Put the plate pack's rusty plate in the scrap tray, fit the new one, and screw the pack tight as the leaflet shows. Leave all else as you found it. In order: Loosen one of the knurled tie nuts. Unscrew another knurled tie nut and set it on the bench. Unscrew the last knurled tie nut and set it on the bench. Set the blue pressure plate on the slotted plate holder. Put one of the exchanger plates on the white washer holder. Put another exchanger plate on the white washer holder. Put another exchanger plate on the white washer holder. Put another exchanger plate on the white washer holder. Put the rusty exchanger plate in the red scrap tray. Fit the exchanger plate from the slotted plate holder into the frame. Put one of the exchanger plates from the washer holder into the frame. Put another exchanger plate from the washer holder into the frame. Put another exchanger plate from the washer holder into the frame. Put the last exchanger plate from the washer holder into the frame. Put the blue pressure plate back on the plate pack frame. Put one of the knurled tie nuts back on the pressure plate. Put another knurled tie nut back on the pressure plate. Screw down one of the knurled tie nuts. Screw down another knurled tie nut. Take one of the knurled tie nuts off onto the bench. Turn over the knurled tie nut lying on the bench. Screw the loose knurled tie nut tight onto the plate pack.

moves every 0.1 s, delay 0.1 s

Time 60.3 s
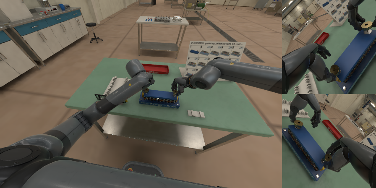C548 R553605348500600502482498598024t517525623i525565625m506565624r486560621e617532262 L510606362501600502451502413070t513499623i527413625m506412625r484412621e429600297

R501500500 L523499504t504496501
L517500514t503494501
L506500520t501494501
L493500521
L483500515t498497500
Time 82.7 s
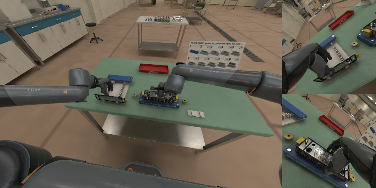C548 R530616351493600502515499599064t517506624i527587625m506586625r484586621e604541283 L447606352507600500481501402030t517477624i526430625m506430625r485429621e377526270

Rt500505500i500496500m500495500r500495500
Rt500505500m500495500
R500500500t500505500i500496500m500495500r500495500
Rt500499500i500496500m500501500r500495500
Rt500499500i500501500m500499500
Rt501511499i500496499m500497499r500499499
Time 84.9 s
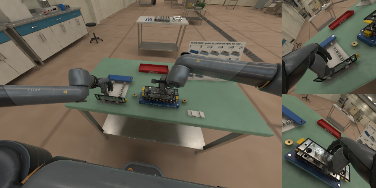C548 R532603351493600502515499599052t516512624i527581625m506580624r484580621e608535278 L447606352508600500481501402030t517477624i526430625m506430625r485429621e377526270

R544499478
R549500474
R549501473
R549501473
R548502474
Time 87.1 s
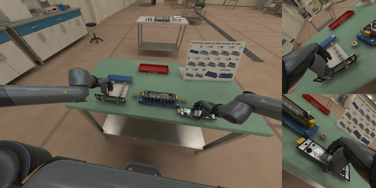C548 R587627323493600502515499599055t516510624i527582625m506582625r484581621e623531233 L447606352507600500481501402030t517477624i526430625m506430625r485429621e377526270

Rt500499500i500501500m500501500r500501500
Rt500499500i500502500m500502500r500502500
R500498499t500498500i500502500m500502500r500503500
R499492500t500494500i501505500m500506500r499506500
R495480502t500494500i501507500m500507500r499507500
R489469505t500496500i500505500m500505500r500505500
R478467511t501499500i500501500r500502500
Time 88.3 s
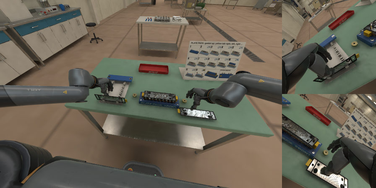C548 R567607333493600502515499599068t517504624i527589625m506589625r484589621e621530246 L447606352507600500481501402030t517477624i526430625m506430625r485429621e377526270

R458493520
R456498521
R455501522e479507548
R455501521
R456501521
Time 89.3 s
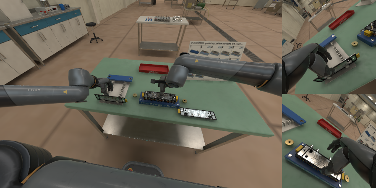C548 R530605351493600502515499599068t517504624i527589625m506589625r484589621e605536281 L447606352508600500481501402030t517477624i526430625m506430625r485429621e377526269

hold
R500509500
R501518500
R501522500
R501521500t500502500i500498500m500497500r500498500
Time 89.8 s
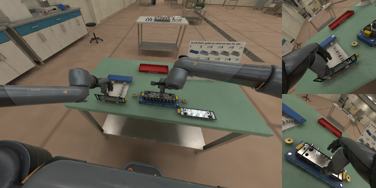C548 R530610351493600502515499599068t517504624i527589625m506589625r484589621e604539282 L447606352507600500481501402030t517477624i526430625m506430625r485429621e377526270

R501517499t500504500m500499500
R501512499t500513500i500494500m500496500r500498500
R500506500t500502500i500499500m500499500
Rt500498500
Rt500495500
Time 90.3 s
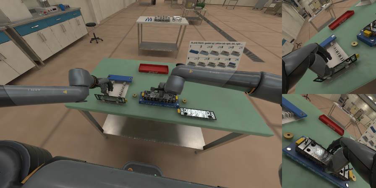C548 R531617351493600502515499599059t517510624i527585625m506586625r484587621e604541283 L447606352507600500481501402030t517477624i526430625m506430625r485429621e377526270

Rt500501500i500498500m500497500r500497500
Rt500504500i500496500m500495500r500495500
Ri500496500m500495500
Rt500504500i500495500m500495500r500495500
Rt500500499i500500499m500499500r500495500
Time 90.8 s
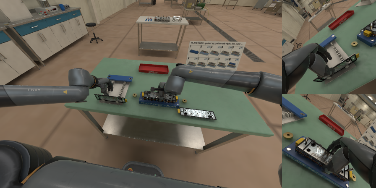C548 R531617351493600502515499599056t517510624i527582625m506582625r484581621e604541283 L447606352507600500481501402030t517477624i526430625m506430625r485429621e377526270

Rt501511499i500495499m500497499
Rt501523497i499489499m500495499
Rt502530495i499485499m500492499r500496499
hold
Rt502530494i499483498m500490498
R500498500
R500495500
R500486500t503530494
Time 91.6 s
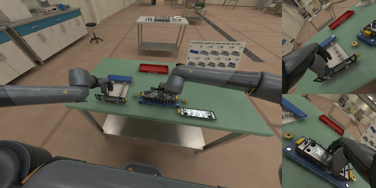C548 R530616351493600502515499599052t516512624i527581625m506581624r484581621e604541283 L447606352507600500481501402030t517477624i526430625m506430625r485429621e377526270

R500478500
R500472499
R501471499
R507479497
R516490493
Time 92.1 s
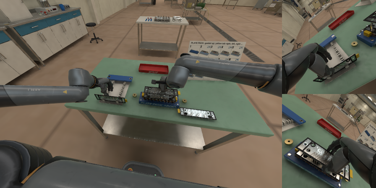C548 R532604351493600502515499599052t517512624i527581625m506581624r484580621e606536280 L447606352508600500481501402030t517477624i526430625m506430625r485429621e377526270

R530496485
R543499478
R549501474
R549501473
R548501474
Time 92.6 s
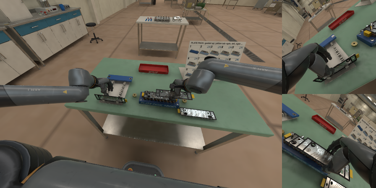C548 R553603339493600503515498599052t517512624i527581625m506581624r484580621e618532258 L447606352507600500481501402030t517477624i526430625m506430625r485429621e377526270

R547501475
R547502476
R545505477
R540514480
R534524485
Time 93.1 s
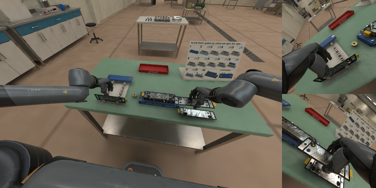C548 R577607326493600503515498599052t517512624i527581625m506581624r484580621e622527231 L447606352508600500481501402030t517477624i526430625m506430625r485429621e377526270

R528533491
R522538494
R513534496
R504525499
R500515500
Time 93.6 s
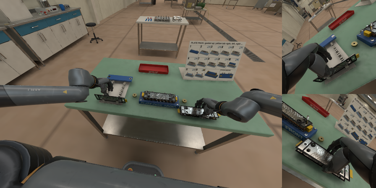C548 R587624323493600502515499599052t517512624i527581625m506581624r484580621e622530231 L447606352507600500481501402030t517477624i526430625m506430625r485429621e377526270

R500509500t502523497i499488499m500493499r500497500
Rt501508500i500496500m500498500r500499500
Rt500499500i500501500m500501500r500501500
Rt500499500i500501500m500501500r500501500
Rt500499500i500502500m500502500r500502500
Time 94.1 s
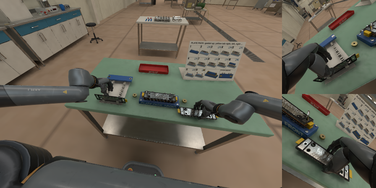C548 R587626323493600502515499599056t517510624i527583625m506582625r484582621e623531232 L447606352507600500481501402030t517477624i526430625m506430625r485429621e377526270

R499497500t500498500i500502500m500502500r500503500
R499492500t500494500i501505500m500506500r499506500
R495481502t500494500i501506500m500506500r499506500
R489471505i500504500
R477469511t500499500
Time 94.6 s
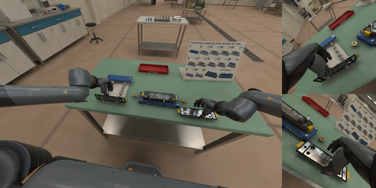C548 R584619324493600502515499599068t517504624i527589625m506589625r484588621e622529231 L447606352507600500481501402030t517477624i526430625m506430625r485429621e377526270

R466471516e499498520
R461475519
R461477519
R461483519
R459488519
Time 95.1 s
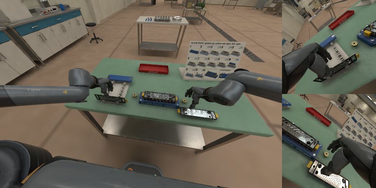C548 R565606334493600502515499599068t517504624i527589625m506589625r484589621e621530246 L447606352507600500481501402030t517477624i526430625m506430625r485429621e377526270

R457495520
R456498521e484507547
R456501521e479505547
R456501521e476507545
R456501520
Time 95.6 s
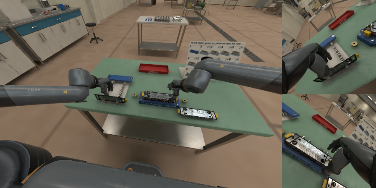C548 R542605346493600502515499599068t517504624i527589625m506589625r484589621e612533271 L447606352507600500481501402030t517477624i526430625m506430625r485429621e377526270

R458500519
R474500512
hold
hold
hold
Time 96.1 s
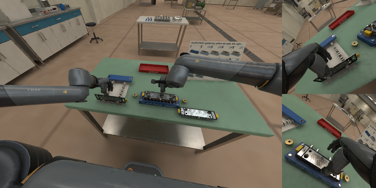C548 R530605351493600502515499599068t517504624i527589625m506589625r484589621e605536281 L447606352507600500481501402030t517477624i526430625m506430625r485429621e377526270

hold
hold
R499511500
R500521500
R500525500
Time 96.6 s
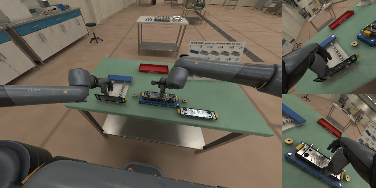C548 R531610351493600502515499599068t517504624i527589625m506589625r484589621e605538282 L447606352507600500481501402030t517477624i526430625m506430625r485429621e377526270

R500523501t500502500i500498500m500497500r500498500
R500518500t500503500i500499500m500499500
R500512500t501512500i500494500m500496500
R500506500t500501500i500499500m500499500
Rt500510500i500493500m500496500
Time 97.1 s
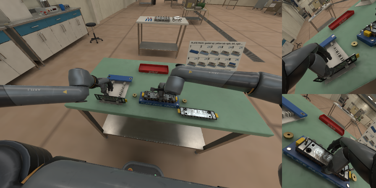C548 R530618351493600502515499599058t517511624i527585625m506586625r484587621e604542283 L447606352507600500481501402030t517477624i526430625m506430625r485429621e377526270

R500500500t500496500i500501500m500501500
Rt500498500i500499500m500498500r500497500
Rm500495500r500495500
Rt500498500i500501500m500495500r500495500
Ri500501500m500495500r500495500
Rt500505500i500497500m500499500r500495500
